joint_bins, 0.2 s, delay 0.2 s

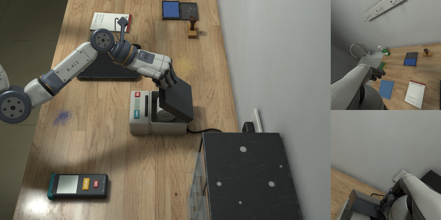R joints -2 37 19 103 -5 -70 50, 426 -529 1069, 22 -30 -93, 50 -78 38, 0, tips 21 44 81, 17 47 124, 6 44 75, -10 40 66, -22 39 60. L joints 99 2 -65 71 55 -100 60, 523 -54 1311, 0 0 -100, -100 0 0, 96, tips 15 12 123, 21 -106 124, 4 -106 125, -13 -107 122, -28 -104 102. Torso joints 743. Camera -83 -981 1814, 46 42 -78, 70 -72 3

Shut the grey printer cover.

118 118 127 131 118 136 134 0 128 128 128 128 128 128 128 128 128 128 128 128 128 128 128 128 128 128 128 128 128 128 255 128 128 128 128 128 128 128 128 128 128 128 128 128 128 128 128
